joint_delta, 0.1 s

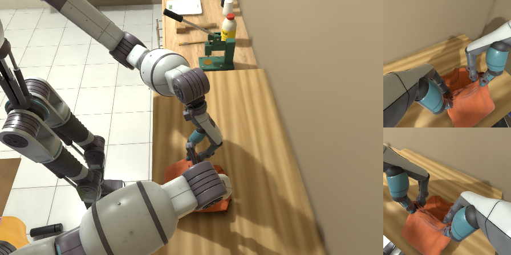R joints 27 60 -27 102 73 -76 21, 541 -373 130, -45 24 -86, 89 18 -42, 0, tips 19 44 153, 29 62 154, 7 64 155. L joints 44 1 -53 93 31 -92 62, 540 -255 131, -43 -26 -86, -90 13 41, 2, tips 21 -42 154, 30 -64 155, 6 -64 154. Torso joints 568. Base. Camera 495 -731 922, 4 60 -80, 100 -7 0

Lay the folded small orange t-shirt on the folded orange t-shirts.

R533476480462496467489500t507532487i499481491m500489495 L507492510463519502485498t504465486i499523490m501510495 B500500500
